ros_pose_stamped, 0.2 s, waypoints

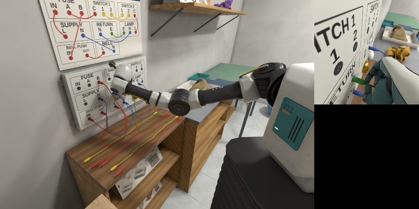R 575 -584 1025, 38 -31 -87, -63 -78 0, 0, tips 13 38 105, 19 53 108, 6 45 63, -10 42 57, -22 41 51. Base. Camera 423 307 1404, -4 -88 -47, -100 4 0
pose: {position: {x: 0.5751, y: -0.5839, z: 1.0250}, orientation: {x: 0.913, y: -0.322, z: 0.238, w: 0.084}}
gripper: {position: 0.0000}
thumb: {thumb_x: 0.0129, thumb_y: 0.0378, thumb_z: 0.1045}
index: {index_x: 0.0189, index_y: 0.0526, index_z: 0.1082}
middle: {middle_x: 0.0062, middle_y: 0.0447, middle_z: 0.0630}
ring: {ring_x: -0.0104, ring_y: 0.0419, ring_z: 0.0566}
little: {little_x: -0.0219, little_y: 0.0415, little_z: 0.0513}
base: {forward: 0.0000, left: 0.0000, turn_left: 0.000}

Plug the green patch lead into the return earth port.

pose: {position: {x: 0.5735, y: -0.5833, z: 1.0251}, orientation: {x: 0.913, y: -0.321, z: 0.237, w: 0.083}}
thumb: {thumb_x: 0.0179, thumb_y: 0.0398, thumb_z: 0.1035}
index: {index_x: 0.0199, index_y: 0.0506, index_z: 0.1052}
middle: {middle_x: 0.0062, middle_y: 0.0447, middle_z: 0.0650}
ring: {ring_x: -0.0104, ring_y: 0.0419, ring_z: 0.0586}
little: {little_x: -0.0219, little_y: 0.0415, little_z: 0.0523}
base: {forward: -0.0002, left: 0.0001, turn_left: 0.000}
